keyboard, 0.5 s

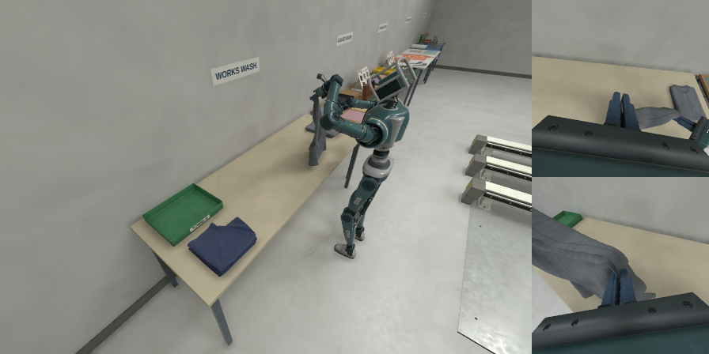R 481 756 1721, -84 53 -6, -7 1 100, 4. L 301 516 1481, -51 66 56, 74 0 67, 4. Base. Camera 1110, -1 62 78, 100 2 0

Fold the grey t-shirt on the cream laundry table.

R> d18 r58 w28 e3 x4 L> a12 r12 s1 i2 e2 j2 z2
